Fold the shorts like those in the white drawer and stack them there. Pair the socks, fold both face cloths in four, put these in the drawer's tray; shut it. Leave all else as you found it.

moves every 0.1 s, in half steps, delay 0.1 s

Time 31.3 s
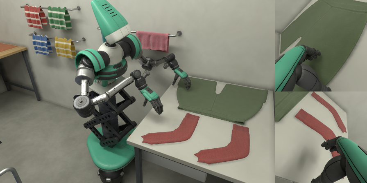C529 R519668507500600500583500444096t515488623i521606624m504606625r487607622l472604602e428645479 L576681595501600500417501556096t515512623i521394624m504394625r487393622l472396602e518669675

hold
E492497
E472489
E442477
E410465
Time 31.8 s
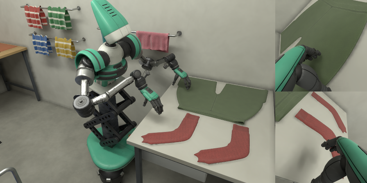C529 R519668507500600500583500444096t515488623i521606624m504606625r487607622l472604602e428645479 L576681595501600500417501556096t515512623i521394624m504394625r487393622l472396602e518669675

E381454
E359445
E346440
E343439
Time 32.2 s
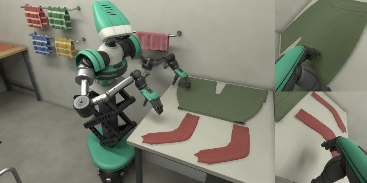C529 R519668507500600500583500444096t515488623i521606624m504606625r487607622l472604602e428645479 L576681595501600500417501556096t515512623i521394624m504394625r487393622l472396602e518669675

E351442
E368448
E393458
E425471
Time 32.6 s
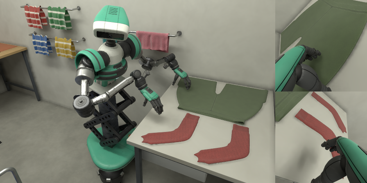C529 R519668507500600500583500444096t515488623i521606624m504606625r487607622l472604602e428645479 L576681595501600500417501556096t515512623i521394624m504394625r487393622l472396602e518669675

hold
hold
hold
hold
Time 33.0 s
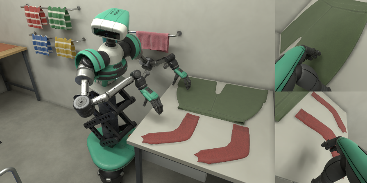C529 R519668507500600500583500444096t515488623i521606624m504606625r487607622l472604602e428645479 L576681595501600500417501556096t515512623i521394624m504394625r487393622l472396602e518669675

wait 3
E502500
E514500
E534500
E558500
E583500
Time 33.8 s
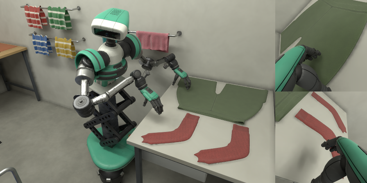C529 R519668507500600500583500444096t515488623i521606624m504606625r487607622l472604602e428645479 L576681595501600500417501556096t515512623i521394624m504394625r487393622l472396602e518669675

E607500
E629500
E647500
E662500
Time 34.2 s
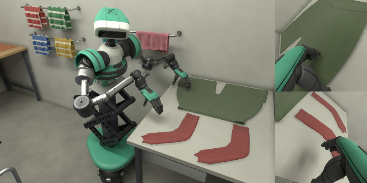C529 R519668507500600500583500444096t515488623i521606624m504606625r487607622l472604602e428645479 L576681595501600500417501556096t515512623i521394624m504394625r487393622l472396602e518669675

E673500
E680500
E682500
E681500
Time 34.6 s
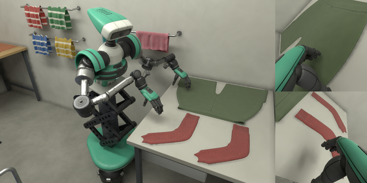C529 R519668507500600500583500444096t515488623i521606624m504606625r487607622l472604602e428645479 L576681595501600500417501556096t515512623i521394624m504394625r487393622l472396602e518669675

E675500
E665500
E650500
E632500
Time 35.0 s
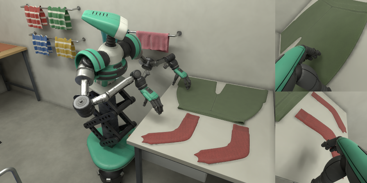C529 R519668507500600500583500444096t515488623i521606624m504606625r487607622l472604602e428645479 L576681595501600500417501556096t515512623i521394624m504394625r487393622l472396602e518669675

E611500
E588500
E563500
E537500
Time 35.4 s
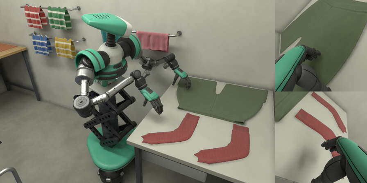C529 R519668507500600500583500444096t515488623i521606624m504606625r487607622l472604602e428645479 L576681595501600500417501556096t515512623i521394624m504394625r487393622l472396602e518669675

hold
hold
hold
hold
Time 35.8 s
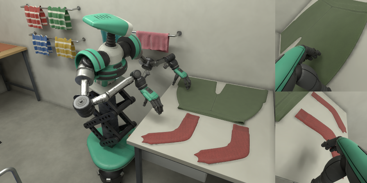C529 R519668507500600500583500444096t515488623i521606624m504606625r487607622l472604602e428645479 L576681595501600500417501556096t515512623i521394624m504394625r487393622l472396602e518669675

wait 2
L496476490
L492452477
L490440473
L489446475
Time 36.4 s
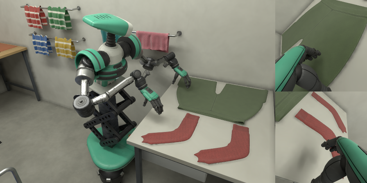C529 R519668507500600500583500444096t515488623i521606624m504606625r487607622l472604602e428645479 L576676592501600500417501556096t515512623i521394624m504394625r487393622l472396602e521668673

L493466484
hold
L500498500
hold
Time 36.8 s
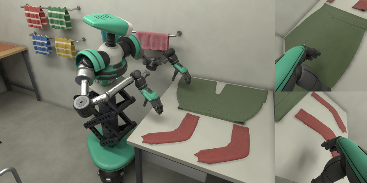C529 R519668507500600500583500444096t515488623i521606624m504606625r487607622l472604602e428645479 L574668589501600500417501556096t515512623i521394624m504394625r487393622l472396602e527667668

hold
B494498501
B484495504
B473492507
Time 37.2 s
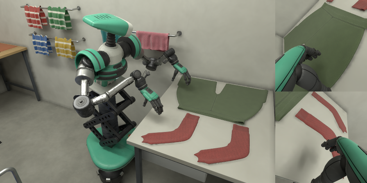C529 R519668508500600501583501445096t515488623i521606624m504606625r487607622l472604602e427645479 L573669589500600500417500556096t515512623i521394624m504394625r487393622l472396602e526667669

B462488509
B453485511
B446483513
B441482514
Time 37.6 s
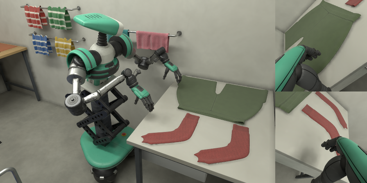C529 R504668515500600500585500447096t515488623i521606624m504606625r487607622l472604602e415645484 L556668599500600500415500553096t515512623i521394624m504394625r487393622l472396602e509667675

B438480514
B437480515
B438480515
B441481514
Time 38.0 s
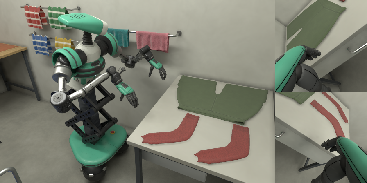C529 R480668526500600500587500451096t515488623i521606624m504606625r487607622l472604602e394645490 L529668612501600500413501549096t515512623i521394624m504394625r487393622l472396602e480667686

B447483512
R502500499 B455486511
B464489509
B473492507
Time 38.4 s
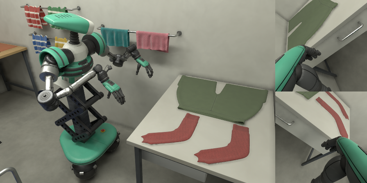C529 R460667534501600500589500454096t515488623i521606624m504606625r487607622l472604602e375645495 L506668621501600500411501546096t515512623i521394624m504394625r487393622l472396602e453667694

B484495504
hold
hold
hold
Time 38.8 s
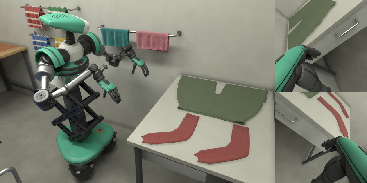C529 R455667536500600500589500455096t515488623i521606624m504606625r487607622l472604602e368645497 L500668624501600500411501545096t515512623i521394624m504394625r487393622l472396602e444667697

hold
hold
hold
hold
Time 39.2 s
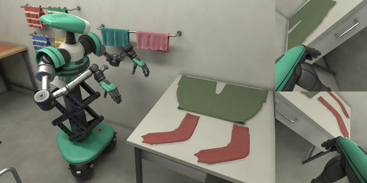C529 R456667536500600500589500455096t515488623i521606624m504606625r487607622l472604602e369645497 L501668624501600500411501545096t515512623i521394624m504394625r487393622l472396602e444667697

hold
E495501
E478504
E450509
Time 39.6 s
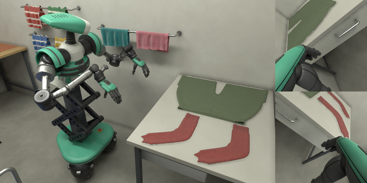C529 R456668536500600500589500455096t515488623i521606624m504606625r487607622l472604602e369645497 L501668624501600500411501545096t515512623i521394624m504394625r487393622l472396602e444667697

E417516
E386522
E363527
E350529
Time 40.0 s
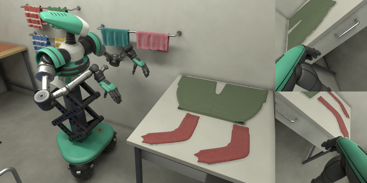C529 R456668536500600500589500455096t515488623i521606624m504606625r487607622l472604602e369645497 L501668624501600500411501545096t515512623i521394624m504394625r487393622l472396602e444667697

E347530
E355528
E374524
E402519
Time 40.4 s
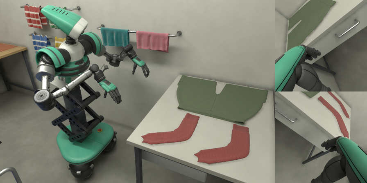C529 R456668536500600500589500455096t515488623i521606624m504606625r487607622l472604602e369645497 L501668624501600500411501545096t515512623i521394624m504394625r487393622l472396602e444667697

E437512
hold
hold
hold
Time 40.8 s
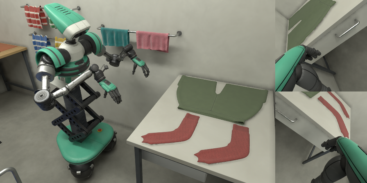C529 R456668536500600500589500455096t515488623i521606624m504606625r487607622l472604602e369645497 L501668624501600500411501545096t515512623i521394624m504394625r487393622l472396602e444667697

hold
hold
hold
L492506486497500493500t500499500i500501500m500501500r500501500l500501500
L484514472493500488500t500495502i500503501r500506500l500504502
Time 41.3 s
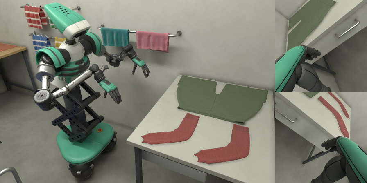C529 R456668536500600500589500455096t515488623i521606624m504606625r487607622l472604602e369645497 L501668623501600499411501545096t515512623i521394624m504394625r487393622l472396602e444667697

L478524455490500480500t500477504i500513503m500509500
L478532444488500475500t500494501i500507501m500505500r500503500l500501501
L479536442485500474500t500499499i500504500m500505500r500505500
L485536441484500472500t500504499i500498499r500507500l500502501
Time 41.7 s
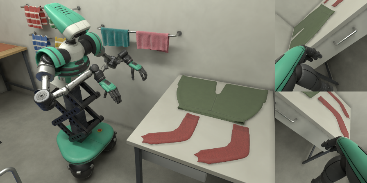C529 R456668536500600500589500455096t515488623i521606624m504606625r487607622l472604602e369645497 L497674613517598492412518545082t515499626i521404626m504400625r488399622l472398604e439671697

L489536440484502472500t500483501i500508501m500507500r500507500l501507503
L494536442484502472500t500498500i500503500m500504500r500502500l500502501
L498538442484500472500t500501499i500502499m500505500r500505500l500504502
L503540443485500474500t500503498i500502499m500505500r500505500l500508503
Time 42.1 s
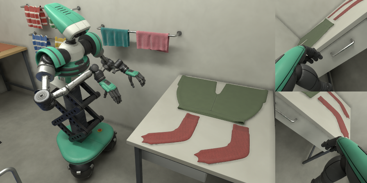C529 R456668536500600500589500455096t515488623i521606624m504606625r487607622l472604602e369645497 L496683598538590480420543541075t515497625i521408626m504406625r488406622l472403606e427678693

L506540446485500474500t500495499i500507499m500505500r500505500l501508503
L509540447484500472500t500491500i500506500m500507500r500505500l500509502
L511540448486500471500t500496500i500505500r500505500l500507501
L516542448487500473500t500496500i500506500m500505500r500505500
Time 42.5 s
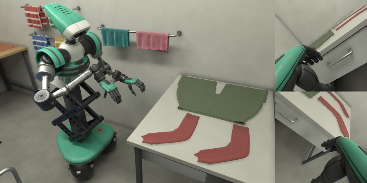C529 R456668536500600500589500455096t515488623i521606624m504606625r487607622l472604602e369645497 L499691587555578472430562536061t515490625i521414625m504414625r488414622l472415609e418684685

L527542448486500476500t500497500m500505500r500505500l500504500
L534542445487500477500t500497500i500505500m500505500r500505500l500503500e479518431
L544544443488500477500t500496500i500505500m500505500r500505500l500503500e507512432
L550544443489500478500t500496500i500505500m500505500r500505500l500503500e547500445
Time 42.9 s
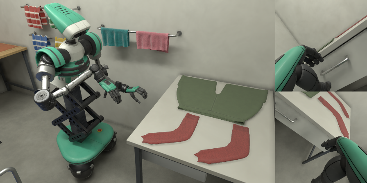C529 R456668536500600500589500455096t515488623i521606624m504606625r487607622l472604602e369645497 L505699576566567466441575530053t515488625i521420625m504419625r488419622l472419610e414688675

L548538453491500482500t500496500m500505500r500504500e558494457
L540524466492500486500t500496500r500503500
L523512482t501489498i500506499m500503499
L509502494499500496500t500499500i500501500m500501500
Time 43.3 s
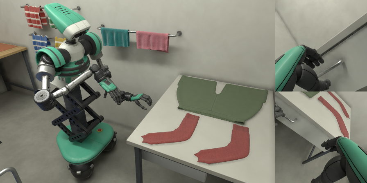C529 R456668536500600500589500455096t515488623i521606624m504606625r487607622l472604602e369645497 L514707567573557462450582526043t515483625i521424625m504424625r488424622l472421610e423687664

Lt500501500
hold
L501498502
Li500499500
L501498502
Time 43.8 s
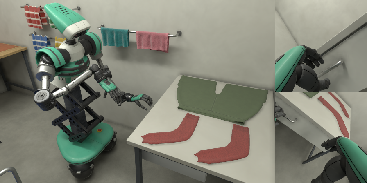C529 R456668536500600500589500455096t515488623i521606624m504606625r487607622l472604602e369645497 L515707566574556462451583526041t515481624i521425625m504425625r488424622l472421610e425687664

hold
L499498503
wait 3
L504500499
L507502495
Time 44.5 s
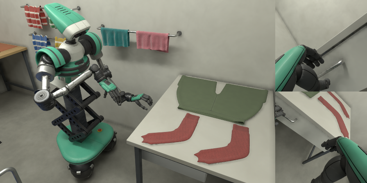C529 R456668536500600500589500455096t515488623i521606624m504606625r487607622l472604602e369645497 L515707567574556462451583526042t515481624i521425625m504425625r488424622l472421610e424687664

L509502494
L509502494e514496497
L509504496l500501500e516496496
L509502496i500501500e513496495
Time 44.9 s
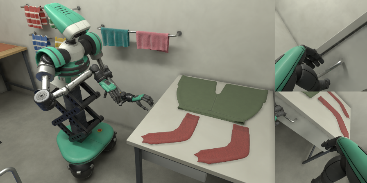C529 R456668536500600500589500455096t515488623i521606624m504606625r487607622l472604602e369645497 L516707566574556462451583526042t515481624i521425625m504425625r488424622l472421610e426686663

L509504494
L509502494
L509502494
L509504496
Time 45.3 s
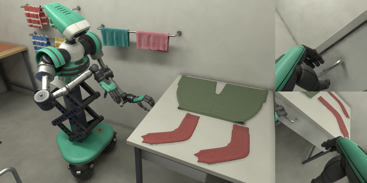C529 R456668536500600500589500455096t515488623i521606624m504606625r487607622l472604602e369645497 L519708564574556462451583526041t515481624i521425625m504425625r488424622l472422610e429685661

L511504496
L510502494e515496494
L509502494m500501500r500501500e516494496
L509504496
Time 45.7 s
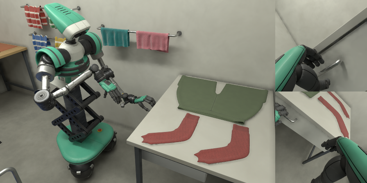C529 R456668536500600500589500455096t515488623i521606624m504606625r487607622l472604602e369645497 L520709563574556462451583526041t515481624i521426625m504425625r488424622l472422610e431685660

L509502496
L509502494
L509504494
L511504496
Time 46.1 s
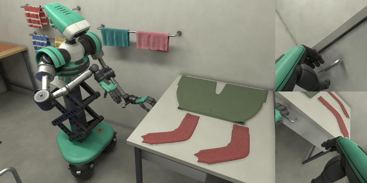C529 R456668536500600500589500455096t515488623i521606624m504606625r487607622l472604602e369645497 L522709562574556462451583526041t515481624i521426625m504426625r488425622l472422610e433684659

L511502496
L509502494
L509502494
L509502494
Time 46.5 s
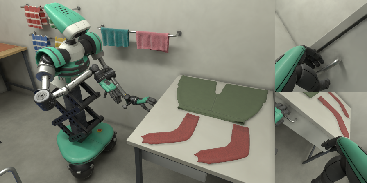C529 R456668536500600500589500455096t515488623i521606624m504606625r487607622l472604602e369645497 L525710561574556462450583526041t515481624i521426625m504426625r488425622l472422610e435683657

L509502494
L509504494
L509502496
hold
